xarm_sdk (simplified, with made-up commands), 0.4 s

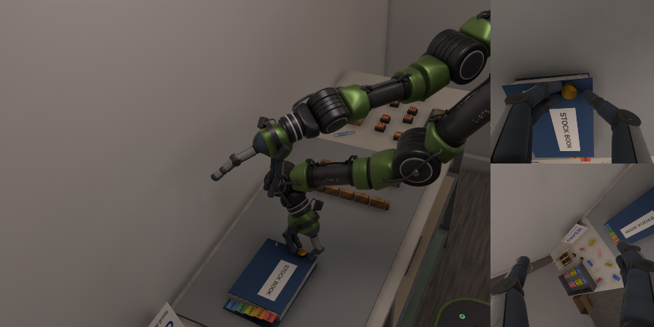R 610 485 430, 47 42 -78, -47 -62 -62, 126, tips 0 -75 145, 12 74 147, -12 74 146. L 555 326 70, 5 -1 -100, -97 25 -5, 30, tips 0 24 145, 12 -23 146, -12 -23 146. Base. Camera 97 1275 1243, 42 -65 -63, -88 -47 -10
right.set_servo_cartesian([610.0, 484.5, 429.6, -141.2, -5.6, -41.5])
right.set_gripper_position(850)
right.move_thumb(0.0, -75.0, 145.4)
right.move_index(11.5, 73.7, 146.5)
right.move_middle(-11.5, 74.3, 146.5)
left.set_servo_cartesian([555.4, 325.6, 69.8, -177.4, 0.3, -104.7])
left.set_gripper_position(204)
left.move_thumb(0.0, 24.3, 145.2)
left.move_index(11.5, -23.1, 146.5)
left.move_middle(-11.5, -23.0, 146.3)
base.move(0.0, 0.0, 0.0)

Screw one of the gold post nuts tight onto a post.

right.set_servo_cartesian([609.7, 484.5, 429.8, -141.2, -5.6, -41.5])
right.move_thumb(0.0, -74.8, 145.3)
right.move_index(11.5, 74.0, 146.4)
left.set_servo_cartesian([556.9, 319.8, 70.3, -177.8, -0.3, -45.8])
left.set_gripper_position(202)
left.move_thumb(0.0, 23.7, 145.2)
left.move_index(11.5, -22.5, 146.4)
left.move_middle(-11.5, -23.1, 146.2)
base.move(0.1, 0.0, 0.0)
